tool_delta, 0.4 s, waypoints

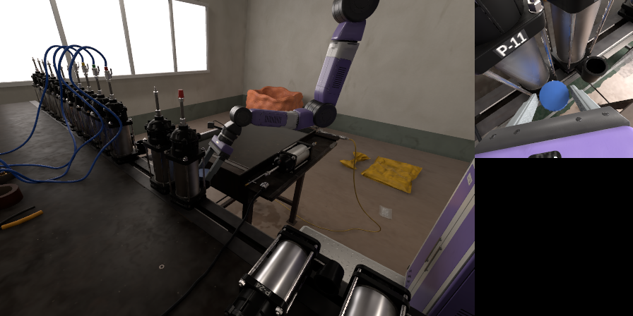R -112 448 749, -51 82 -25, -44 0 90, 77. Camera 527, 2 45 89, 100 -4 0

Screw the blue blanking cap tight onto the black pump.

R501501501546500435500
